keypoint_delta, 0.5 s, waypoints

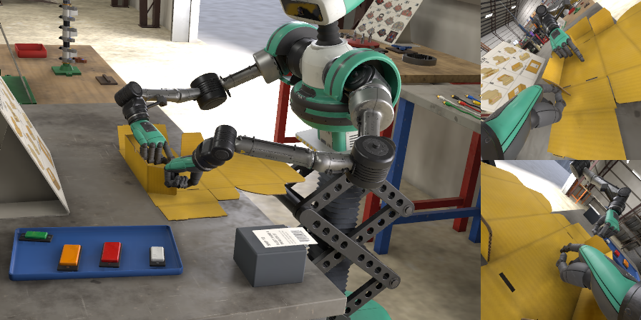R -172 686 1777, 7 99 -8, 67 -10 -74, 0, tips 33 78 95, 29 111 120, 5 40 64, -10 38 58, -22 37 55. L -82 657 1538, -12 99 9, 74 14 -66, 0, tips 33 -78 95, 28 -109 122, 5 -40 64, -10 -37 59, -22 -38 54. Base. Camera 688, 3 34 94, 100 -9 0

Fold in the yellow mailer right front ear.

R502516500489500512489503512t500501500i498470506m500500501r500500500l500500500 L483517568461494518457487510t500500500i502498499m500499500r500500500l500500500 B500500500
